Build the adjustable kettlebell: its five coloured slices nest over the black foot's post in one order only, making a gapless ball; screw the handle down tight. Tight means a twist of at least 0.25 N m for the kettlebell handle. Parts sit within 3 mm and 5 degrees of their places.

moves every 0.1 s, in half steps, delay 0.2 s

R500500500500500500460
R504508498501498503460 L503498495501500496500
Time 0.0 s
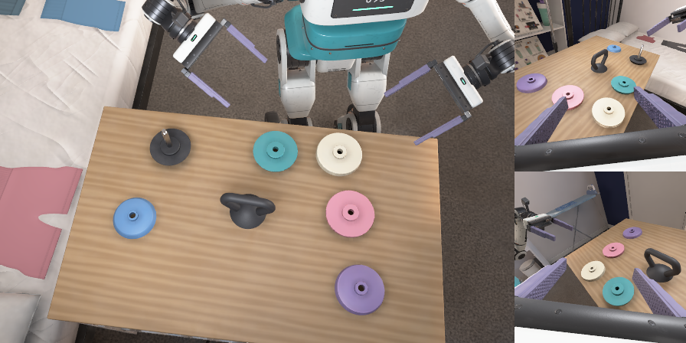C569 R495743402576541449435541436128e450770488 L589754384419546465451479585128e681775448

R510524492500494510460 L510496490502500489500
R517544485500490517500 L517496483502500480500
R524562480500488524464 L523492474502502472500
R527574475500484529500 L529488469504500466500
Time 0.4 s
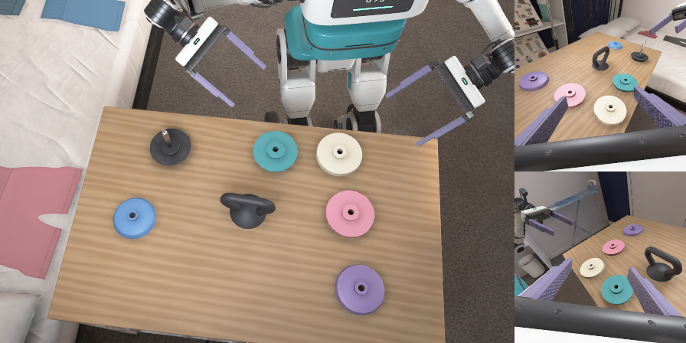C569 R496746401575545452435538434097e450769487 L590754383421551465450481585128e681773446

R530580474500482532500 L532488468505500465500
R528580473500484532500 L532488468505500465500
R528578473499484533500e469458474 L532488468504502466500
R528578473499484533500 L525488474503500471500
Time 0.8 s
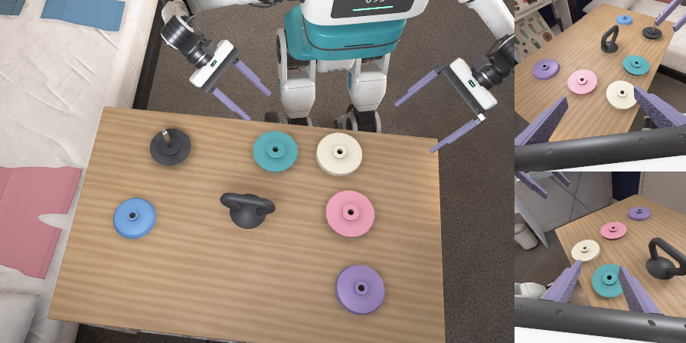C569 R503763396569561461437524426072e446765484 L596752376436570468447491584128e681760433

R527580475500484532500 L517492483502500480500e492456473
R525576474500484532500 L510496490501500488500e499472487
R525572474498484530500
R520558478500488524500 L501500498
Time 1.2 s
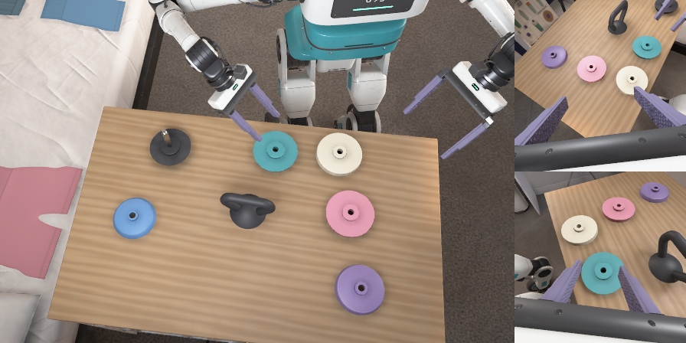C569 R509780390557576469443510418072e439755476 L601750371451581470447499585128e678748423

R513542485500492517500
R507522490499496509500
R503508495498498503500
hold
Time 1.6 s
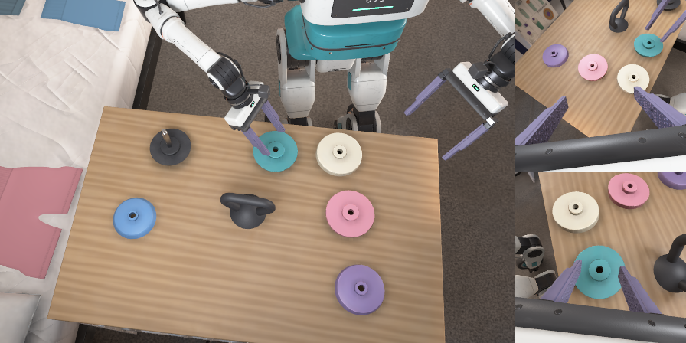C569 R513791386546585474450501414072e434739462 L602750371451582470447500585128e678747423

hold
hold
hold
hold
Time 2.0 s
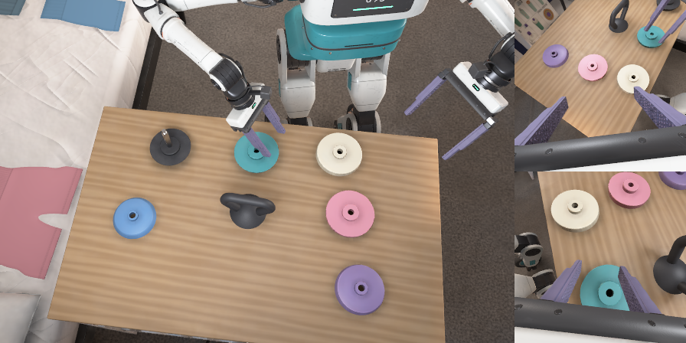C569 R513792386546585474450500413072e433737461 L602750371451582470447500585128e678747423

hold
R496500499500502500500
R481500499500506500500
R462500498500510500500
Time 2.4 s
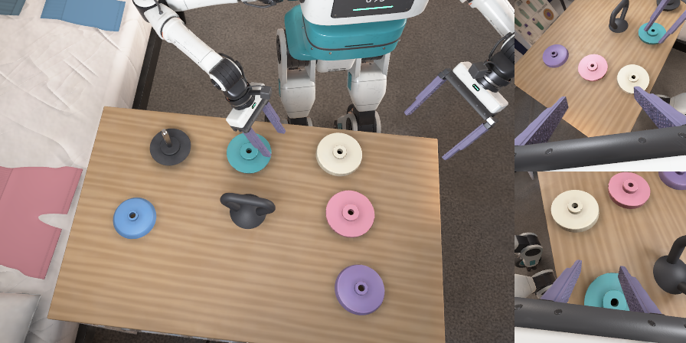C569 R513792386546585473450500413072e433737461 L602750371451582470447500585128e678747423

R440500495500516500500
R426500495500520500500
R433500498500518500500
R452500499502514501500e508516527
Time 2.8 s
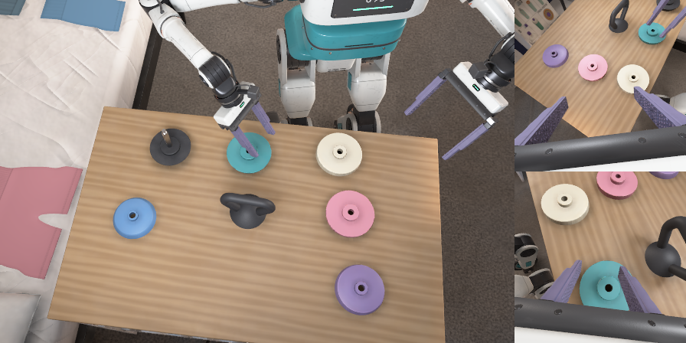C569 R503792385543585469442500419072e435746468 L602750371451582470447500585128e678747423

R477502499
hold
R498500499
hold
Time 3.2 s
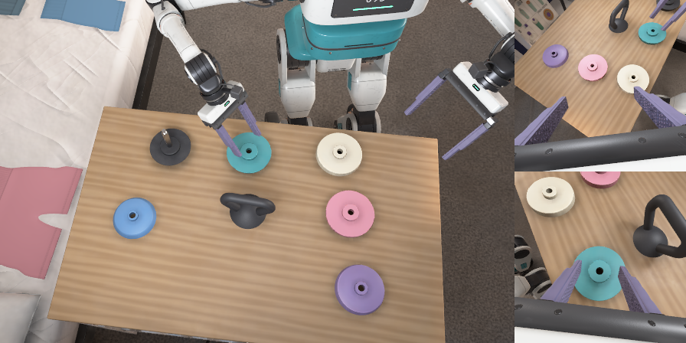C569 R495792385541585466436500424072e438752475 L602750371451582470447500585128e678747423

R500500500
R504510498
R506522495
R507534493
R509540494
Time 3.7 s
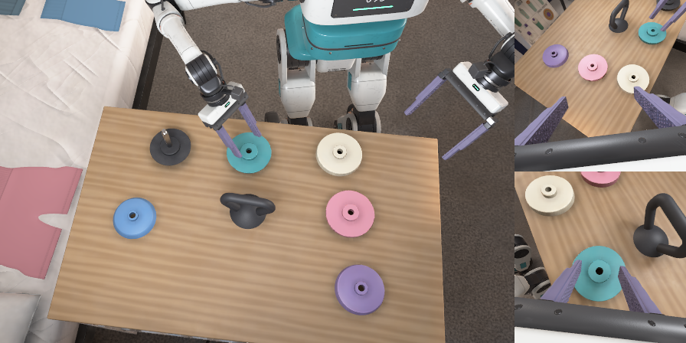C569 R495793384540585466436500424072e438752474 L602750371451582470447500585128e678747423

R506536495
R503524495
R502512497
hold
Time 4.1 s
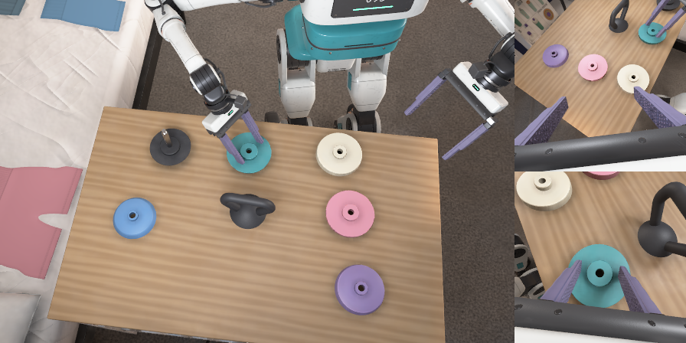C569 R496801383540585466436500423072e437751473 L602750371451582470447500585128e678747423

hold
R502502501500500500476 L500500500
hold
hold
hold
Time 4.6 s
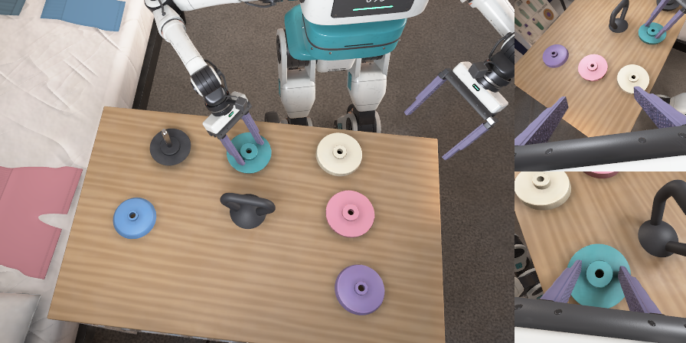C569 R497802383540585466436500424072e437751473 L602750371451582470447500585128e678747423

hold
hold
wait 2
R500502500500508500500
R498502499500518500500
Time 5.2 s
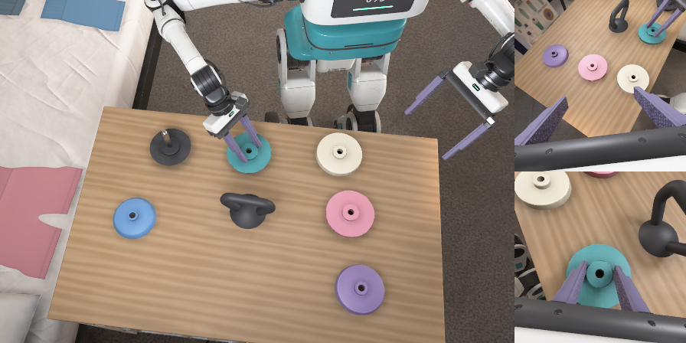C569 R497802383540585466436500424052e437751473 L602749371451582470447500585128e678747423

R498502499500522500500
R498502499500518500507
R500502500501512498506
hold
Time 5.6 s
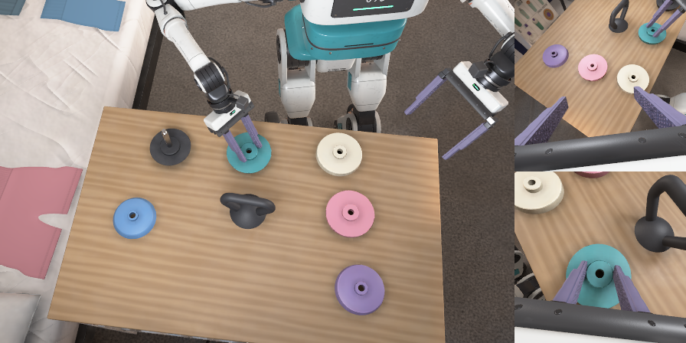C569 R496802383536585462428500431051e438753475 L602749371451582470447500585128e678747423

hold
R500502500500500500490
hold
hold
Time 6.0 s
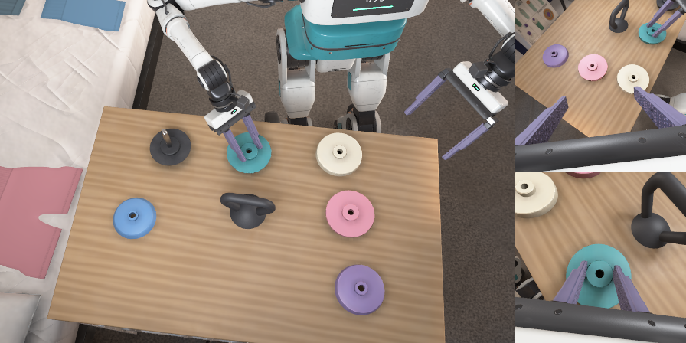C569 R496802383535585460424500434050e438753476 L602749371451582470447500585128e678747423

hold
R500494500
R500484500
R496468499500504500500
R491448496498510499500
R480436498497518501500
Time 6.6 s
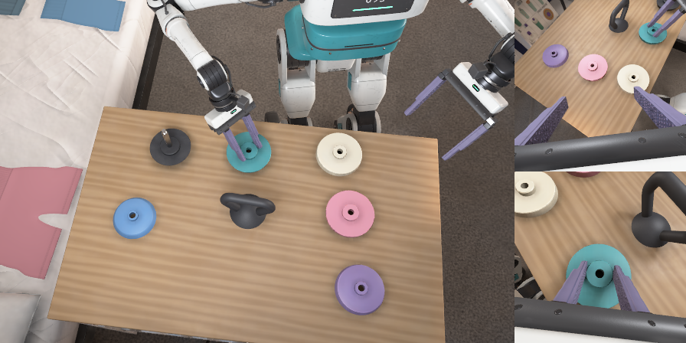C569 R496801383534585461424501435050e438753476 L601750371451582470447500585128e678747423

R467424502498526499500
R456424501498530499500
R450428499497534501500e499500504
R446434501497536501500e499498504
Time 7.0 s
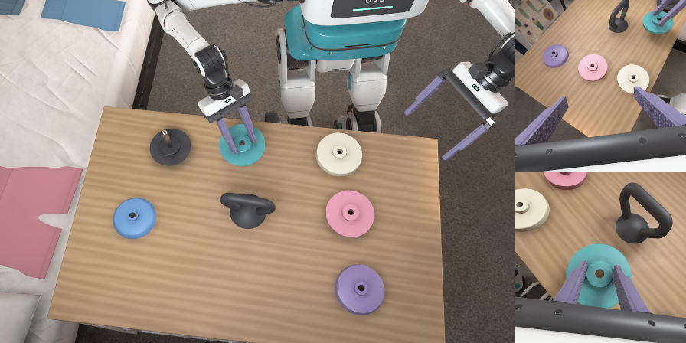C569 R490788383528585456415501448050e439754476 L601749371451582470447500585128e678746423

R443438502497536501500
R441442501497536501500
R438446501497536501500
R437452503497536501500
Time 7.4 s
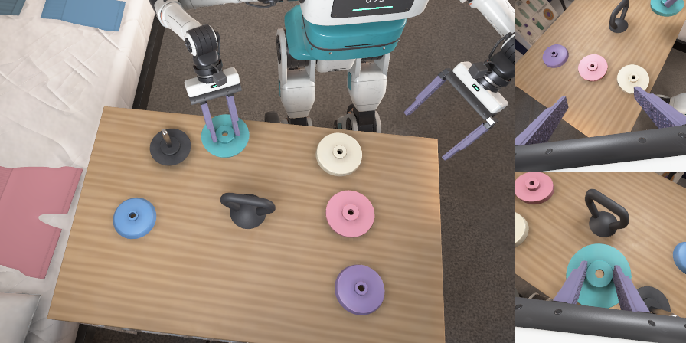C569 R479776383515585450404500472050e439754476 L601749371451582470447500585128e678747423

R436460505497536501500
R434468503497536501500
R433474505498536499500
R432482507500536500500
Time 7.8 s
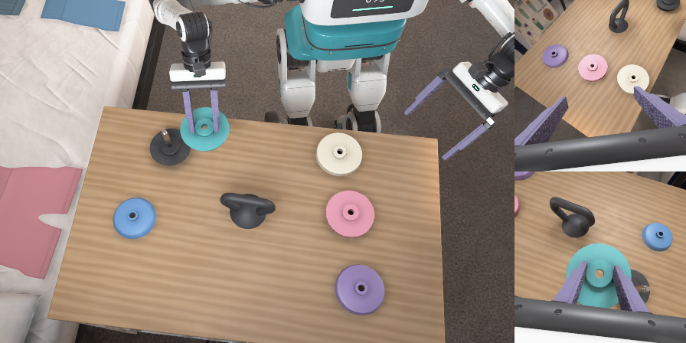C569 R465768384501585448400500498050e438753476 L601749371451582470447500585128e678747423

R434488508499536502500
R437496507499534502500e499500512
R438500508499532502500e500500514
R447502507499528502500
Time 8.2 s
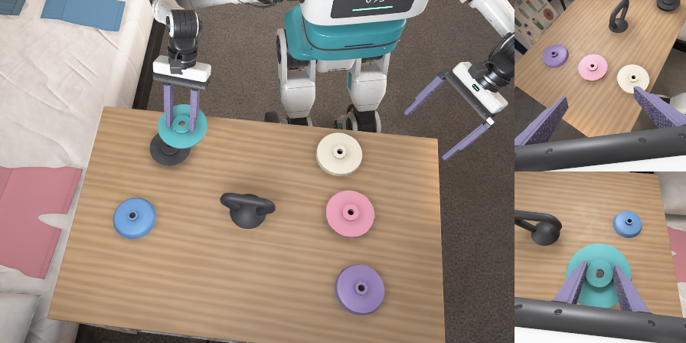C569 R450766385487585449403500526050e439754476 L601750371451582470447500585128e678747423

R459502506500522500500
R472500505500514500500
R482496505497510501500
R491494503
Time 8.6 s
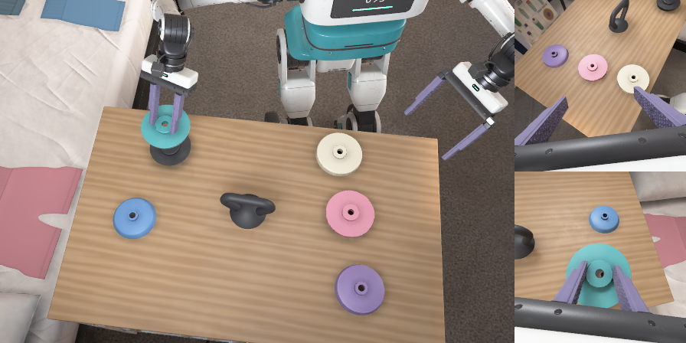C569 R439769386477585453410500544050e439754478 L601750371451582470447500585128e678747423

hold
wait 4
R503490502
R505488503
hold
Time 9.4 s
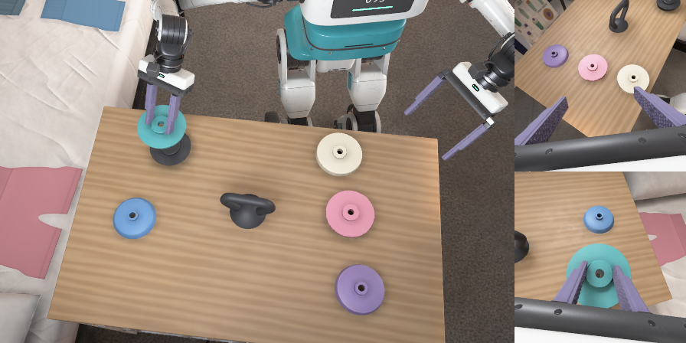C569 R437769387476585453411500546050e439755479 L601750371451582470447500585128e678747423

hold
R502492501
R502494501
R501504498503500499500
R501514498506500499500
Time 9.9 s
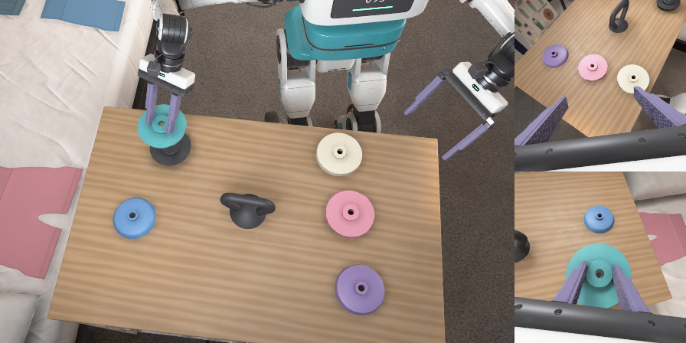C569 R437769387476585453411500546050e439754478 L601750371451582470447500585128e678747423

R500522500
R503528502
R502534504
R503540502
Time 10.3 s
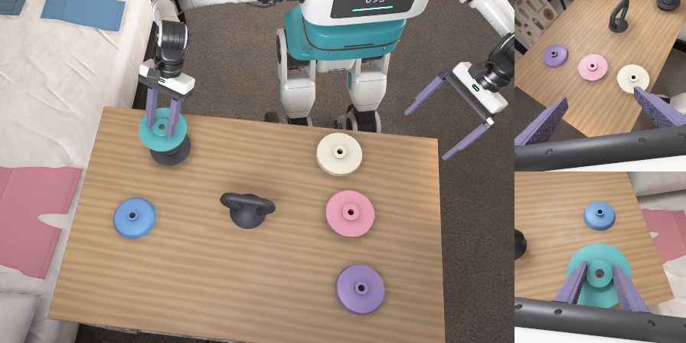C569 R437773386476586456411500546050e439754479 L601750371451582470447500585128e678747423

R502550501
R502558501e512512525
R502554501
R502542501
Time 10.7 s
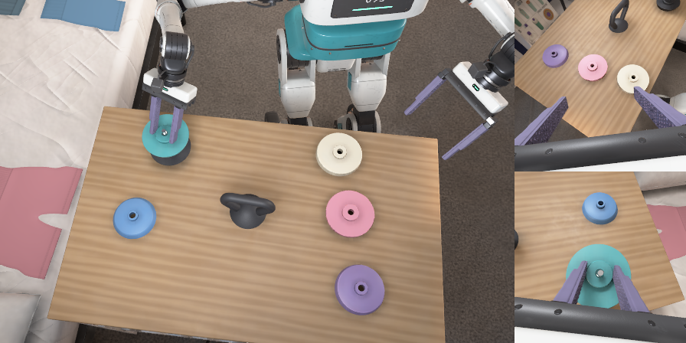C569 R437784386476586456411499546050e442758483 L601749371451582470447500585128e678747423

R502528501
R502522501500500500522
R502510501
R502502501
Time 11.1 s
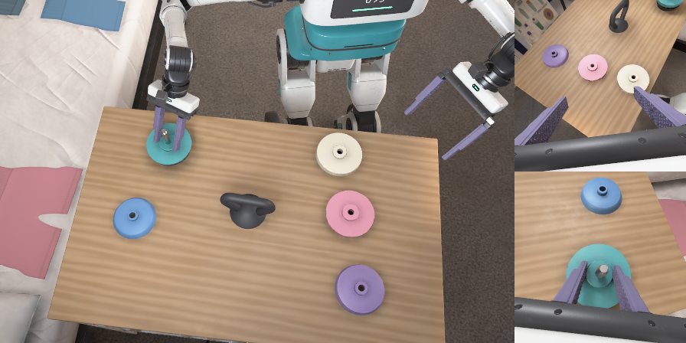C569 R437796386476586456411500546050e444761487 L601749371451582470447500585128e678747423

hold
hold
hold
hold
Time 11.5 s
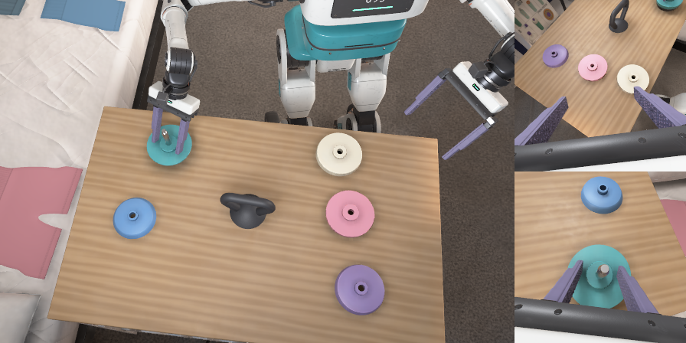C569 R437797386476586455411499546073e444761488 L602750371451582470447500585128e678747423

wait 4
R500502500
R497504501
hold
hold
R500484500502498501500
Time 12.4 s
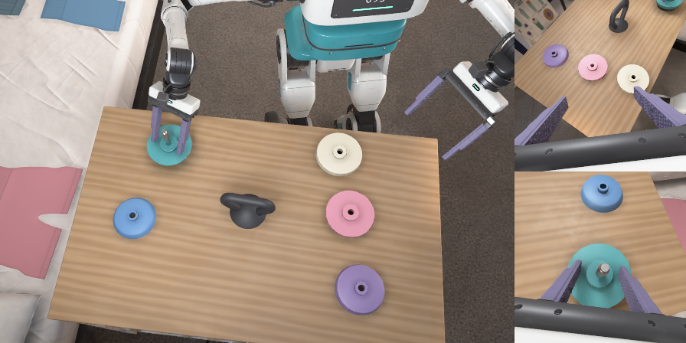C569 R437797386476586455411500546072e445761488 L602749371451582470447500585128e678747423

R501460498502496501500
R505428493500492500500
R511408488498488499500
R519400479497486501500
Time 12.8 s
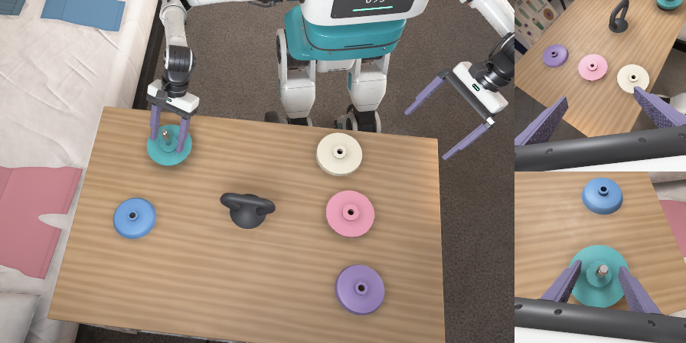C569 R437793386477586455411499545072e444760487 L601750371451582470447500585128e678747423

R525406474499486502500
R517442483e485478458
R505482493e502512472
Re512534479
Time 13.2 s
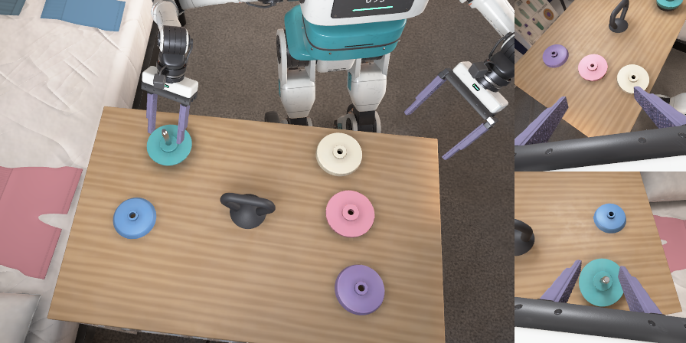C569 R441773382481586452407500536072e439754477 L602749371451582470447500585128e678747423

R500502500e516538477
Re516536477
Re518536471
Re520538468
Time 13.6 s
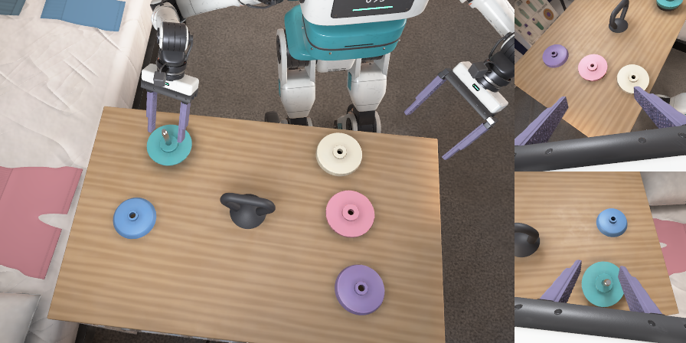C569 R442770382482586452406500535072e440759472 L601749371451582470447500585128e678747423

Re523536467
R502496497500498500494e518526466
R524474475500492500500e496490456
R550452452498486499500e477452445
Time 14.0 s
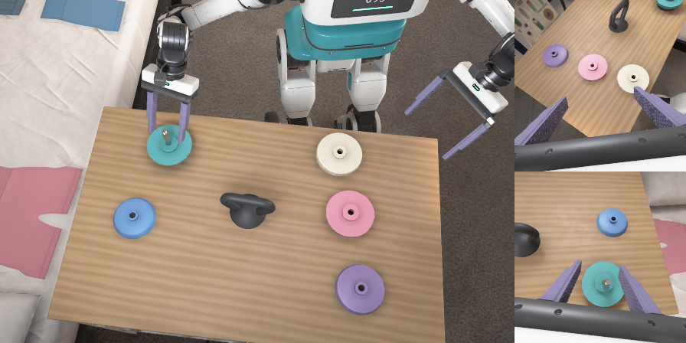C569 R442770382482586452406500535072e445767465 L602749371451582470447500585128e678747423

R571456442498484499500
R587476441498482499500
R597494448497480501500
R602506454496480499500
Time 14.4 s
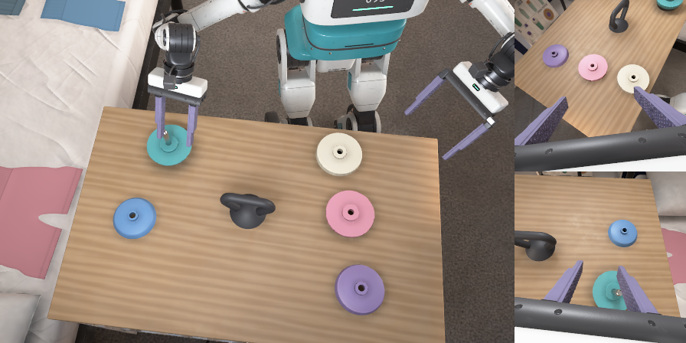C569 R451763373486586451404500527066e441759455 L602749371451582470447500585128e678747423

R606516459495480497500e494456467
R607520464498480496500e506478453
R608524467498480496500e522508440
R610526467497480498500
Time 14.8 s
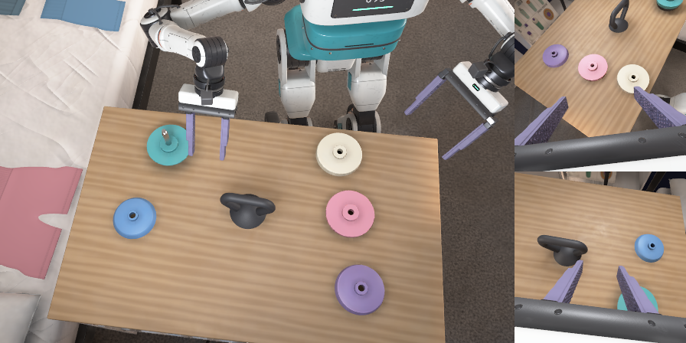C569 R472764363492585448401499514066e438746447 L602750371451582469447500585128e678747423

R609530468497480498500
R608530470497482498500
R606532473497482498500
R605532475497482498500
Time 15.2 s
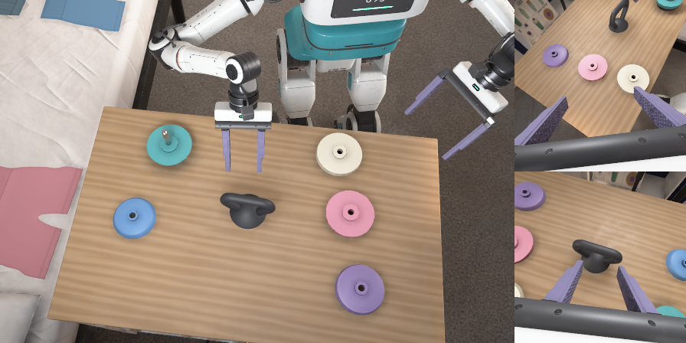C569 R495770356500585447400500500066e445752432 L602750371451582470447500585128e678747423

R604534477498482499500
R604532477498482499500
R604532477498482499500
R604534477497482498500
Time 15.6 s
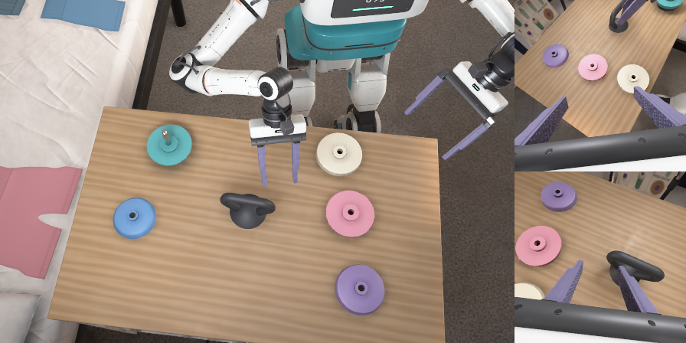C569 R518777350507584446401500487066e459760420 L602749371451582470447500585128e678747423

R602534475497482498500
R601532477498484499500
R600532479498484499500
R595530478498484499500
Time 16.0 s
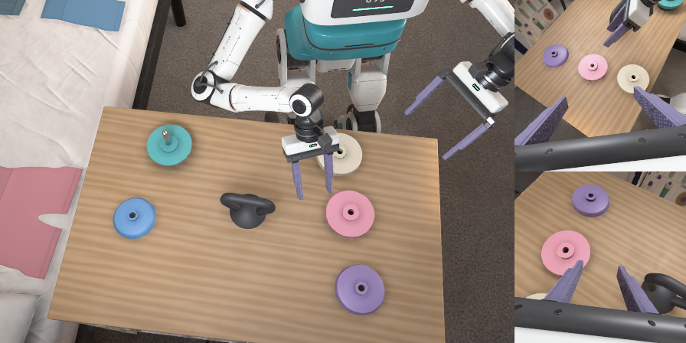C569 R540784345514583447403500474066e472765411 L602749371451582470447500585128e678747423

R573522482498488499500
R548516490498492499500
R523508494
R508502498498498499500 L500500500
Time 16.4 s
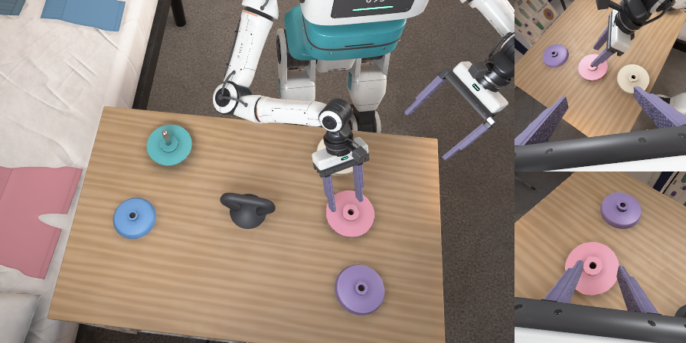C569 R560791340520583448407500464066e486767405 L602750371451582470447500585128e678747423

hold
hold
R498500499
hold
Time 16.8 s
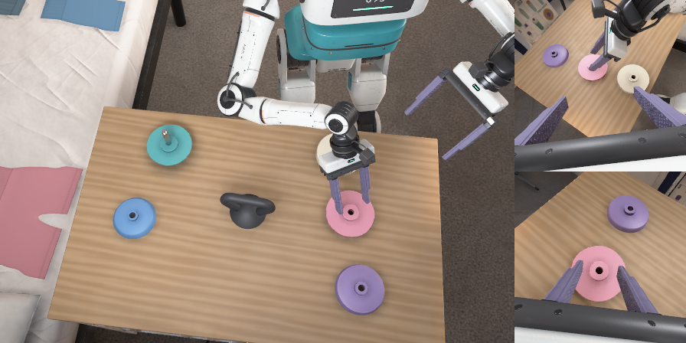C569 R563792340521583448408500462066e488767405 L602749371451582470447500585128e678747423

hold
R498500499
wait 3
R502510497
R503522492500502500500
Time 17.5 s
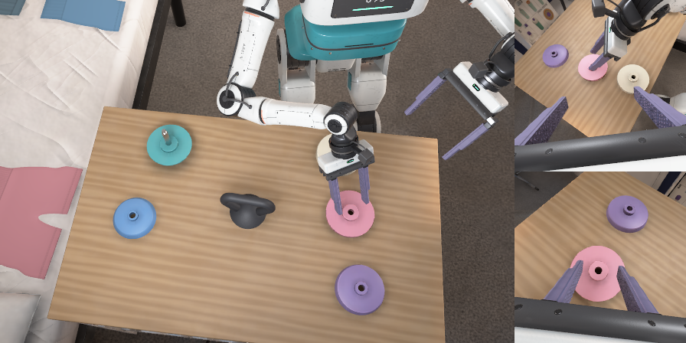C569 R563792340521583448407500462066e487767405 L602749371451582470447500585128e678747423

R505534489
R508540488500502500500
R506536492
R503524492
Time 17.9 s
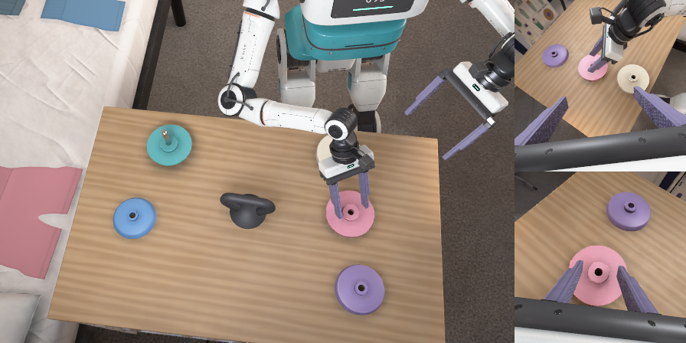C569 R564797338521583448407500463066e488768406 L602749371451582470447500585128e678747423

R502512497
hold
hold
R499500502500500500476
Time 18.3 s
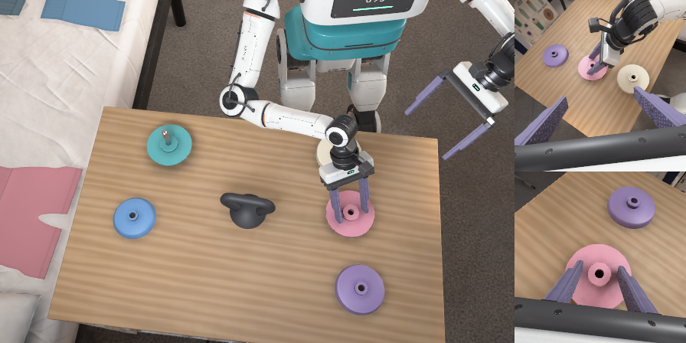C569 R565802336520583448407500463066e489770407 L602749371451582470447500585128e678747423

hold
hold
hold
hold
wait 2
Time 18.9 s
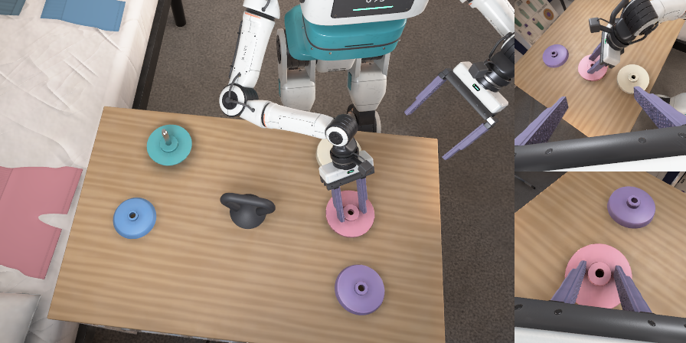C569 R565802337521583448407500463046e489770407 L602749371451582470447500585128e678747423

R500500500500500500496
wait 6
R503500499500494500500
R503500499500484500500
R502500501500476500500
R502500501498472499500
R502500501500476500500
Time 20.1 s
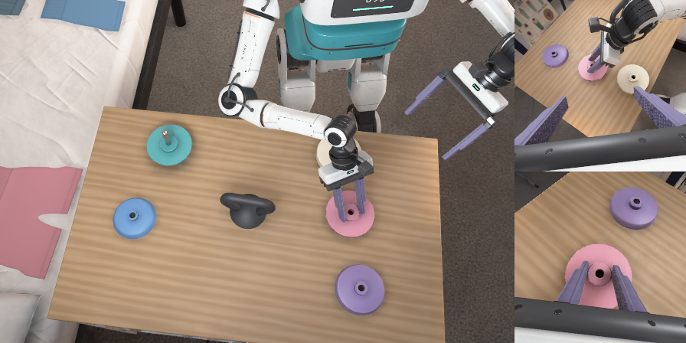C569 R565802337523583449409500459046e488770407 L602749371451582470447500585128e678747423

R502500501500482500500
R502500501500490500500
hold
hold
